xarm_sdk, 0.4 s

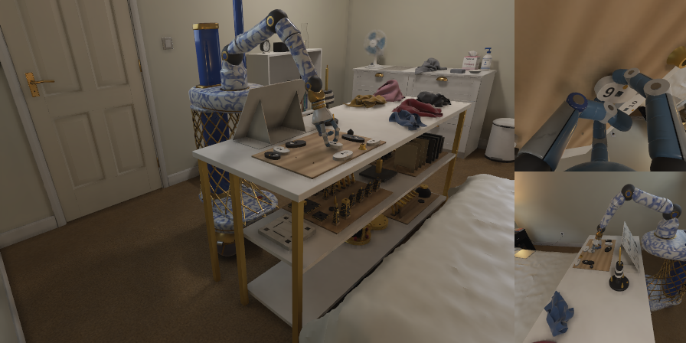R 660 33 795, 35 1 -94, 94 1 35, 39, tips 0 29 103, 24 12 148, -24 13 148. Base. Camera 1458 -1053 1249, -70 59 -40, 66 75 -5
arm.set_servo_cartesian([659.6, 32.6, 795.2, 159.6, -0.1, 90.8])
arm.set_gripper_position(236)
arm.move_thumb(0.0, 28.6, 102.5)
arm.move_index(24.4, 11.8, 147.7)
arm.move_middle(-24.4, 12.6, 147.9)
base.move(0.0, 0.0, 0.0)

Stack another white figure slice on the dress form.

arm.set_servo_cartesian([621.0, 80.3, 875.3, 159.4, -0.2, 96.7])
arm.set_gripper_position(146)
arm.move_thumb(0.0, 28.7, 102.4)
arm.move_index(8.7, 10.8, 142.9)
arm.move_middle(-8.7, 10.5, 143.0)
